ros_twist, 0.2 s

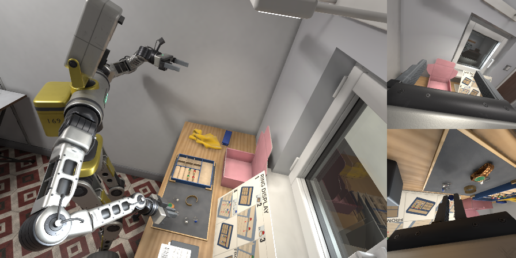R 372 -340 79, 73 12 -67, -27 96 -12, 12. L 448 148 531, 85 -52 -7, -51 -85 13, 110. Base. Camera 253 -822 903, 24 77 -60, 97 -21 12

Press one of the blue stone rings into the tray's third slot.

right_twist: {linear: {x: 0.047, y: 0.130, z: 0.030}, angular: {x: -0.83, y: 0.10, z: 1.01}}
right_gripper: {position: 0.000}
left_twist: {linear: {x: 0.000, y: 0.000, z: 0.000}, angular: {x: 0.00, y: 0.00, z: 0.00}}
left_gripper: {position: 0.110}
cmd_vel: {linear: {x: 0.000, y: 0.000}, angular: {z: 0.00}}
